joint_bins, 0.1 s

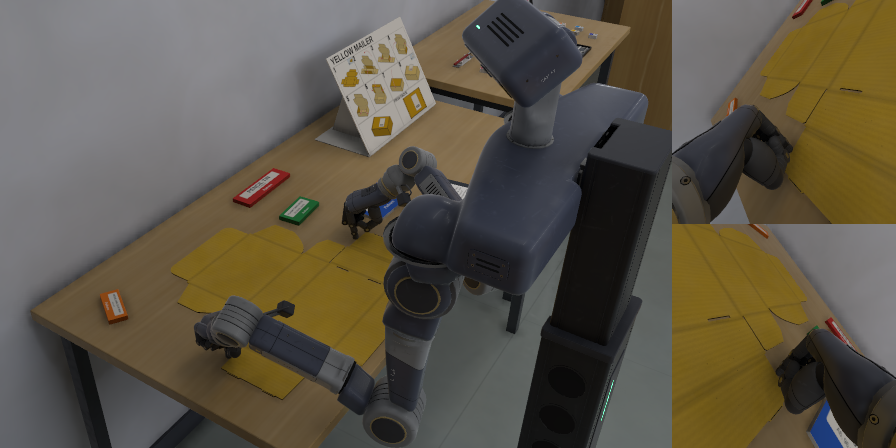R joints 12 15 16 94 31 -84 -55, 492 -271 13, 9 4 -100, 86 50 10, 0, tips 21 44 80, 17 49 125, 6 44 75, -10 40 66, -22 39 60. L joints 14 10 1 100 29 -78 -43, 486 213 13, 8 -4 -100, -87 49 -9, 0, tips 21 -44 80, 18 -47 124, 6 -43 75, -10 -40 67, -22 -39 60. Torso joints 550. Base. Camera -265 971 1040, 45 -69 -57, -83 -55 1

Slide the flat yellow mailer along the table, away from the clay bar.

127 119 128 138 130 127 129 0 128 128 128 128 127 127 128 128 128 128 128 128 128 128 128 131 121 130 136 131 125 124 0 128 128 128 128 128 128 128 128 128 128 128 128 128 128 128 128 128 128 128
